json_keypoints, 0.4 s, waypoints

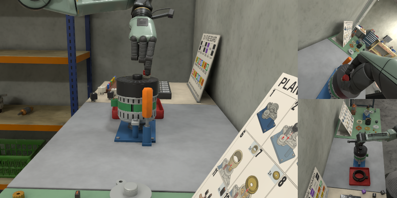R 642 -170 197, 0 0 -100, -47 -89 0, 13, tips 19 33 149, 21 78 149, 8 52 82, -13 49 73. Base. Camera 238 -950 323, 45 86 -25, 89 -46 2
{"arm": {"points": [641.5, -169.6, 317.3, 649.3, -155.2, 197.3, 634.2, -184.1, 197.2], "thumb": [18.9, 33.1, 148.8], "index": [20.9, 77.7, 149.3], "middle": [8.5, 51.8, 81.8], "ring": [-13.2, 48.7, 72.9]}, "base": [0.0, 0.0, 0.000]}

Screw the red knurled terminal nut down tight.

{"arm": {"points": [640.2, -169.6, 316.3, 639.8, -152.2, 196.3, 641.1, -186.7, 196.3], "thumb": [19.3, 32.2, 148.8], "index": [19.9, 80.0, 150.4], "middle": [8.0, 51.1, 87.8], "ring": [-13.2, 48.5, 79.1]}}
